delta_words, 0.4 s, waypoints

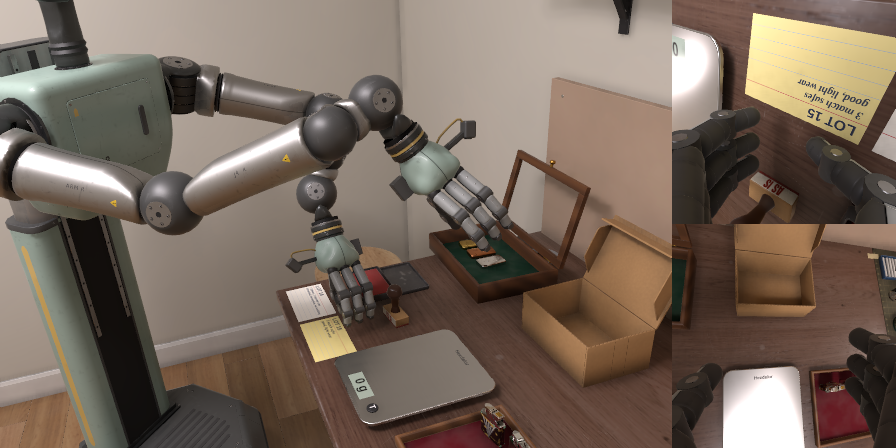R 169 389 787, 56 82 -9, 27 -29 -92, 105, tips 0 -62 145, 23 60 147, 0 60 147, -23 60 147. L -24 610 903, 21 86 -46, -36 51 78, 38, tips 0 28 144, 23 -28 147, 0 -28 147, -23 -28 147. Camera 640, -4 42 90, 100 9 0

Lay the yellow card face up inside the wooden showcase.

R down 1 open 1t500499500i500501500m500501500r500501500 L left 66 up 5 near 26 tipaway 0 open 4t500505501i500500500m500500500r500500500
